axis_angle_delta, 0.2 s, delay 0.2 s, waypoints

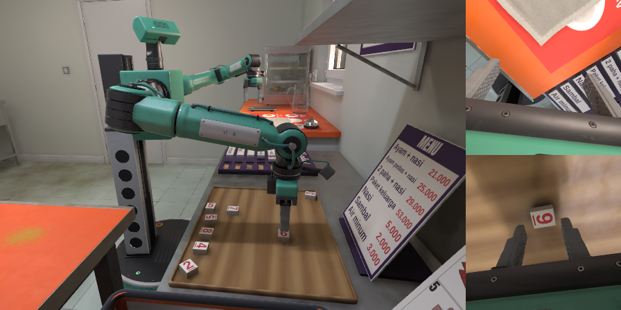R 512 -686 61, 0 0 -100, -20 -98 0, 46. L 520 240 254, 0 0 -100, 56 -83 0, 110. Base. Camera 376 -1247 424, 2 95 -32, 100 -2 -2

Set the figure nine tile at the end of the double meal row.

right position: -0.1 0.0 -1.2; rotation: 0.80 -0.34 0.49 0.3
left position: 0.0 0.0 0.0
base: 0.0 0.0 0.0
